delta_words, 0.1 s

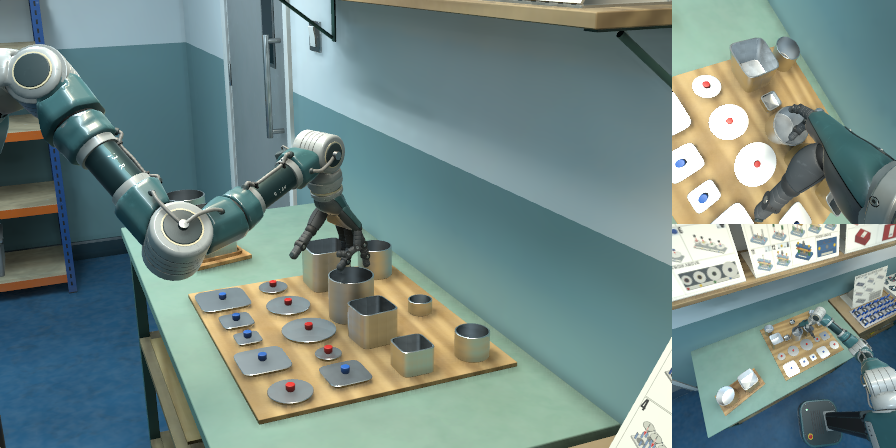R -38 544 1424, -29 93 -22, 64 36 68, 96, tips 19 -26 117, 32 133 107, 4 91 126, -21 134 108, -24 45 95. Base. Camera 1510, -1 32 95, 100 2 0

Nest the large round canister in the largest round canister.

Rt497498499i500500500m500501500r500500500l499494494 B500500500
